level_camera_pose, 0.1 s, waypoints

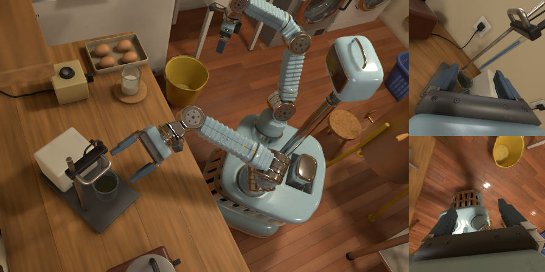R 290 1018 1051, 0 100 0, 33 0 94, 94. L -42 857 380, -75 18 -64, -61 -58 54, 81. Camera 1936, 17 85 49, 98 -20 0
R573754513500600500533500594094 L489714345425518436439442554081

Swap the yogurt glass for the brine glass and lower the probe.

R572755513500600500533500594094 L490709344424515437445433550048
